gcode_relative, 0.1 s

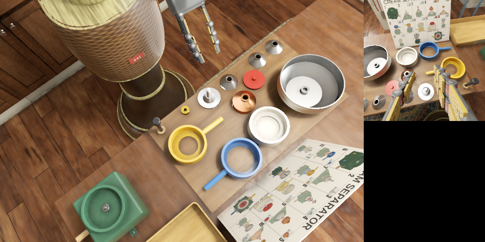R 398 144 310, 67 -5 -74, -6 -100 0, 44. Camera 764 -96 939, -34 10 -94, 54 83 -11

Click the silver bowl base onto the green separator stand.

G91 G1 X-0.2 Y-0.3 Z-13.3
